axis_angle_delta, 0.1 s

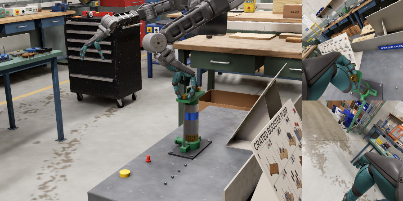R 612 -174 207, 0 0 -100, 100 0 0, 96, tips 15 -12 123, 21 106 124, 4 106 125, -13 107 122. L 181 716 235, 0 0 -100, 99 15 0, 18, tips 16 -29 124, 24 -62 125, 6 -62 125, -10 -42 57. Base. Camera 336 2137 663, -2 -95 -30, -100 3 -2

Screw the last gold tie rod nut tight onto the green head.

right position: 0.0 0.0 0.0; thumb: 0.0 0.0 0.0
left position: 0.0 -0.1 0.0; rotation: 0.02 0.00 -1.00 27.7; gripper: 0.3; thumb: -0.2 -1.6 -0.5; index: -0.1 0.7 -0.2; middle: 0.0 0.6 -0.2; ring: 0.0 -0.1 -0.1
base: 0.0 0.0 0.0
